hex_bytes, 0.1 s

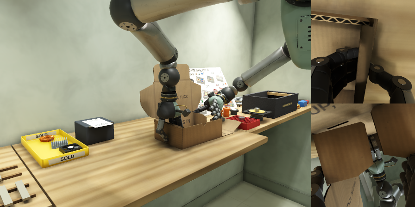R 198 242 1009, -69 29 -66, 61 -26 -75, 126, tips 0 -75 145, 23 72 147, 0 73 146, -23 73 147. L 46 296 845, -1 100 1, -76 0 -65, 4, tips 0 7 141, 23 -14 144, 0 -14 144, -23 -15 145. Base. Camera 321, 0 19 98, 100 0 0

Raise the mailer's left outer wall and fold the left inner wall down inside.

8008008008008008000008008008008008008008008008008008008007FF805806800800800FFF800800800800800800800800800800800800800800800
